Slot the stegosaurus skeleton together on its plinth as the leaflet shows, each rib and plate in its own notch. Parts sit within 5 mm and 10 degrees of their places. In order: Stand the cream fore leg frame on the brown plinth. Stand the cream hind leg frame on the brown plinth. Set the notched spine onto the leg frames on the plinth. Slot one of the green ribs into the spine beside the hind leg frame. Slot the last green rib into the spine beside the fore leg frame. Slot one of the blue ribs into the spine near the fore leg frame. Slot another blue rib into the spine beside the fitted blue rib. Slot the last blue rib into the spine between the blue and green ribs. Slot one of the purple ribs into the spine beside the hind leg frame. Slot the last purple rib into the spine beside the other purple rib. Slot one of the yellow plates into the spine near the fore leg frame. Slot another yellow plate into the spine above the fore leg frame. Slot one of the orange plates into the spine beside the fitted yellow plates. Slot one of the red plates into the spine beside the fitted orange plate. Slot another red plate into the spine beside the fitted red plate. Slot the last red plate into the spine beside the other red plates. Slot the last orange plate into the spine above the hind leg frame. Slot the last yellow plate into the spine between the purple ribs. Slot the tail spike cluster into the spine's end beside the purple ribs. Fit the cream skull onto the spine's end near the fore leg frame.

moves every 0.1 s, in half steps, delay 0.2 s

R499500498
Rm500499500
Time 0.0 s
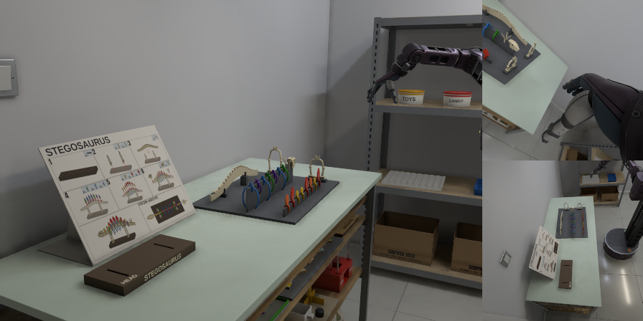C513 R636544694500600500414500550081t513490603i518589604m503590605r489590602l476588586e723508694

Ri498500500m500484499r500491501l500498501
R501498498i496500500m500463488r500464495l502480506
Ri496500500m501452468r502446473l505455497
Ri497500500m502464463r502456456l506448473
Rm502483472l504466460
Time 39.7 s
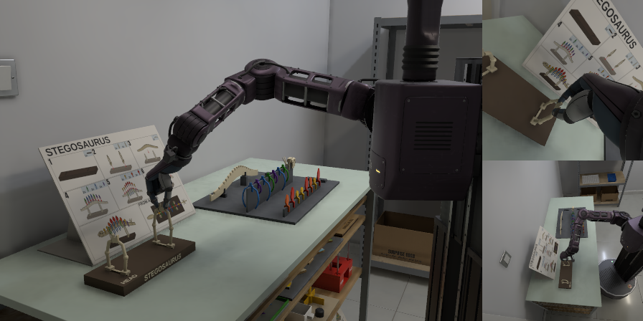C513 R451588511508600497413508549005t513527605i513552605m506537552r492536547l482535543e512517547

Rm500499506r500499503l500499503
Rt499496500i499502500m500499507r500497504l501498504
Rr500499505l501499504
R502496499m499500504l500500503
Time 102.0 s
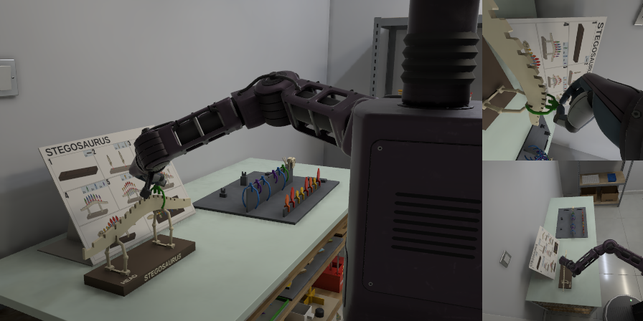C513 R449575509534564569414491551000t514529590i516545592m506537557r492535551l482533546e517522467

R502508499
R501508498
R501508496
R501506496
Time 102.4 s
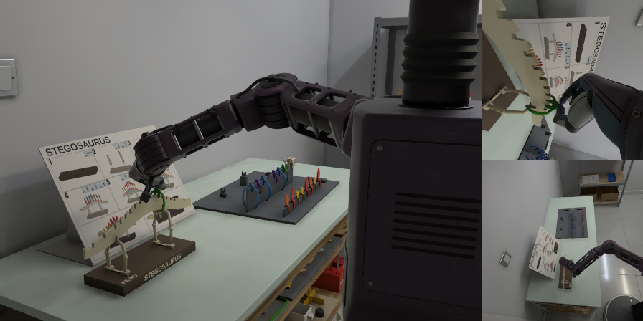C513 R449577508534564569414491551000t514529590i516545592m506537557r492535551l482533546e516523467

R501506496
R501508498
R501506498
R501504498
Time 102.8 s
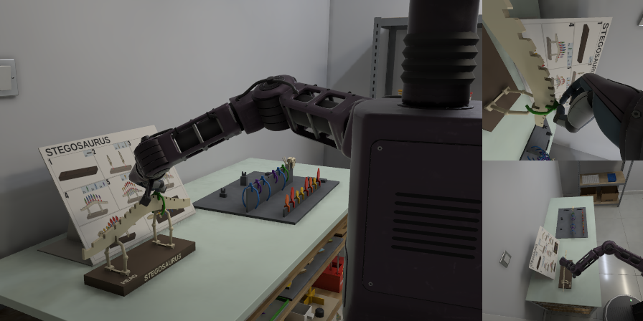C513 R449579508534564569414491551000t514529590i516545592m506537557r492535551l482533546e516524467

R501502496
hold
hold
hold
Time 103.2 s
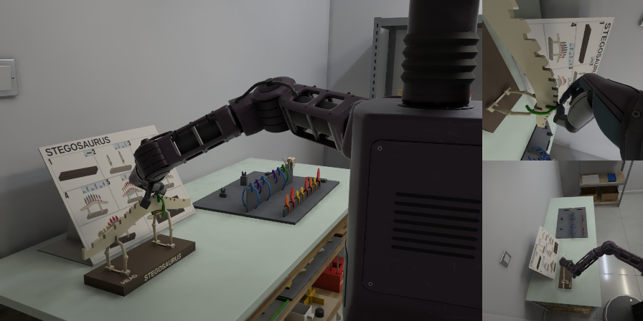C513 R449580508534564569414491551000t514529590i516545592m506537557r492535551l482533546e516525467

R502498499t501501499i500499499
Rt500499500i500499500
Rt500498500i500502500
Rt500495500i500505500
Rt500494501i499510500m500500501r500500501l500500501
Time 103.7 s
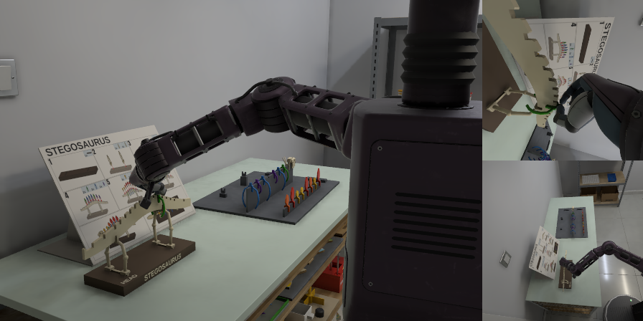C513 R449580508534564569414491551000t515528590i516545592m506537557r492535551l482533546e516525467

Rt500497500m500500503r500499502
Rm499500504r500498503l500500502
Rm499500504r500499503
hold
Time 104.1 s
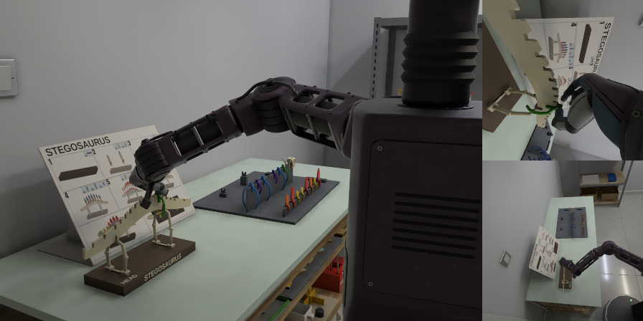C513 R449580508534564569414491551010t514523591i515554592m506537558r492534552l482533547e516525467

R501494496m500500502l500500501
R501480496r500500501l500500501
R501462498l500500501
R501448498
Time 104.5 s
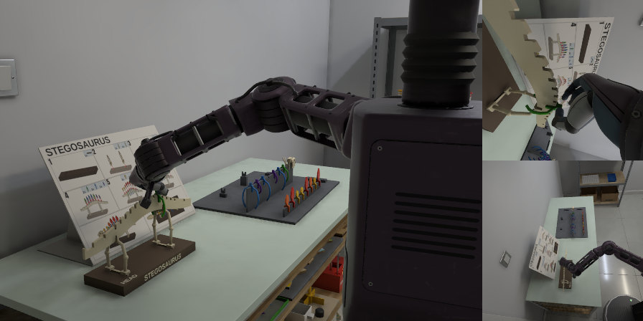C513 R449579508534564569414491551010t514524590i515555592m505537562r492534555l482533549e516524467

R501442498
R501452496
R501470496
R502486499e501488498
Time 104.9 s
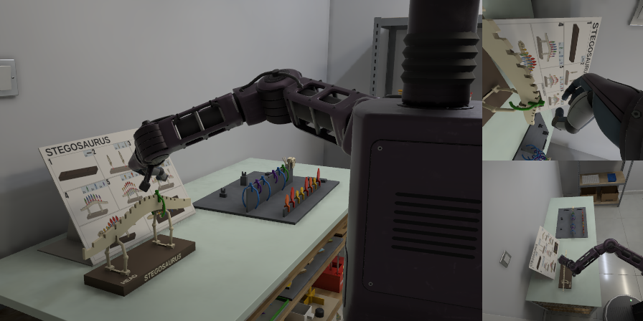C513 R449570508534564569414491551010t514524590i515555592m505537562r492534555l482533549e518521467

hold
R501496498l500499501
hold
hold
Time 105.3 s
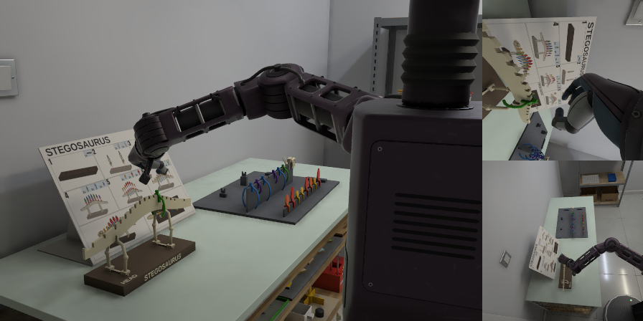C513 R449568509534564569414491551010t514524590i515555592m505537562r492534555l482533550e518518467

hold
Rt500498504i499504505
Rt500489511i497514511
Rt501476514i498526512
Rt499471509i499526507
Rt499477503i501520501
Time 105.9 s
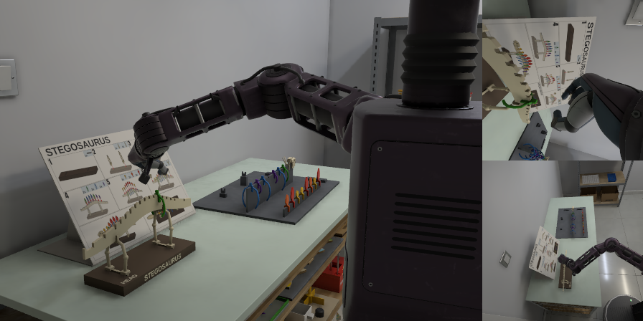C513 R449567509534564569414491551020t514518598i513564601m505537562r492534555l482532550e518518467

Rt498488499
Rt499495499
hold
Rt499508501i499495501
R505498497t500511501i500488501
R513498500499500502500t500514501i500488501
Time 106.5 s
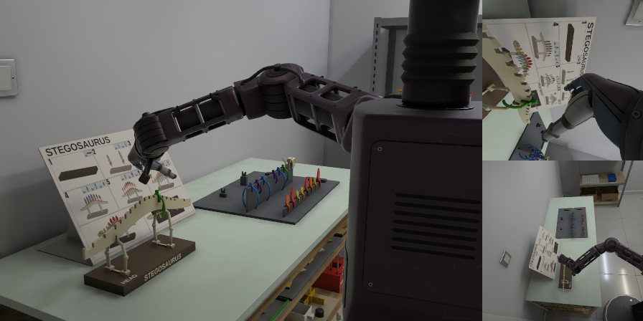C513 R449567508534564569414491551060t513490603i513588604m505537562r492534555l482532550e518518467

R533498508494502505500t500511500i500491500
R557496517489504507500t500511499i500491499
R586496526482504511500t500512500i500490500
R603496531479504513500t500512500i500490500
